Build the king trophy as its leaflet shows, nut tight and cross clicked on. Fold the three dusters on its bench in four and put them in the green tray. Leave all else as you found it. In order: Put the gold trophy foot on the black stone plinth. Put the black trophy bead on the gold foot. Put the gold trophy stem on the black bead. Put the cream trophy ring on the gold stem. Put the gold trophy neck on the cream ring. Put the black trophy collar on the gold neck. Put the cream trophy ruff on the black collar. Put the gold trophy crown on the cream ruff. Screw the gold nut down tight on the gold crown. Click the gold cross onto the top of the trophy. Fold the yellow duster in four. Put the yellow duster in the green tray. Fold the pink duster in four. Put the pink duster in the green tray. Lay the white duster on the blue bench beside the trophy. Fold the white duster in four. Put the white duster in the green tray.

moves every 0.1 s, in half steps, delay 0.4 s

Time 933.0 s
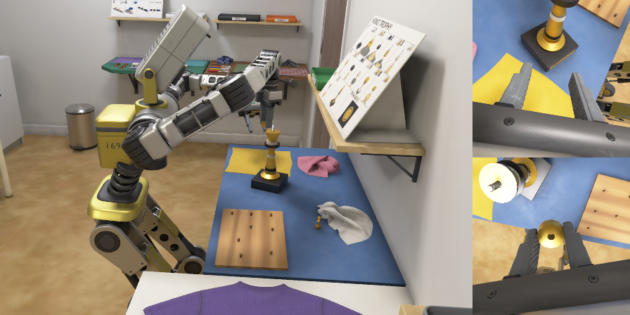C524 R532624595499600500546500411030e502580528 L527649642522564427404500471047e447618706

R512522523501492497500
R505516509
hold
hold
R502498499500500500500
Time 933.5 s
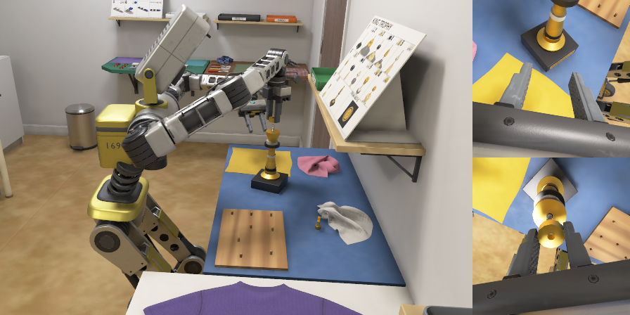C524 R537627608500600500559500420030e501586547 L527649642522564427404500471047e447618706

hold
R500500500
hold
hold
R500502500
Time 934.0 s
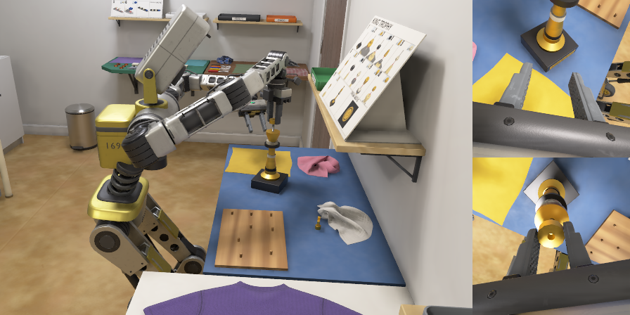C524 R538628608500600500560500420030e501587548 L527649642522564427404500471047e447618706

R499502498
R499504498
hold
R500504500
hold
R502504499
hold
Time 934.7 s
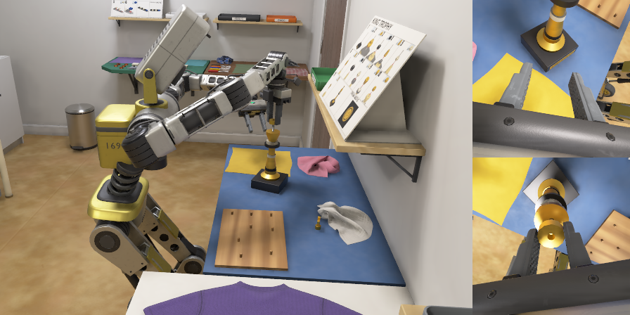C524 R537628608500600500560500420030e501587547 L527649642522564427404500471047e447618706

R500502500
R500504500
R500504500
R500504500
hold
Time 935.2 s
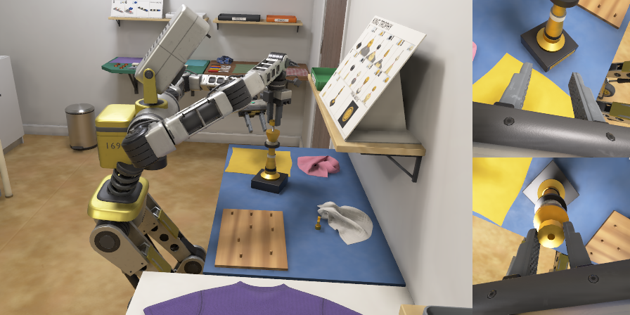C524 R538629608500600500560500420030e501587547 L527649642522564427404500471047e447618706

R500504500
hold
R500504500
hold
R500502500
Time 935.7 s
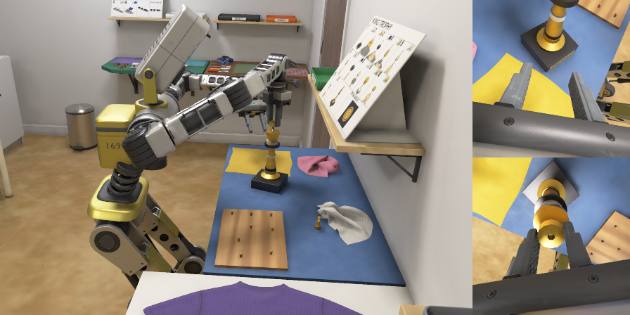C524 R538630608500600500560500420030e502587546 L527649642522564427404500471047e447618706

R500502500
hold
R500502500
hold
hold
